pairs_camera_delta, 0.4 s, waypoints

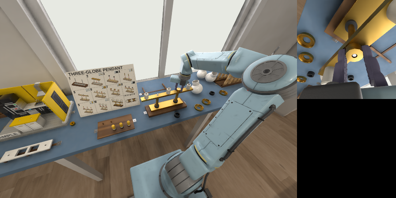R 213 -64 662, 0 72 69, -94 -24 25, 25. Base. Camera 1429, 0 -72 -69

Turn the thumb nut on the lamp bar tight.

position x=-5 y=+5 z=-5 rotation rx=+0.0 ry=+27.3 rz=+26.0 grip=-17 | base forward=+0 left=+0 turn_left=+0.0
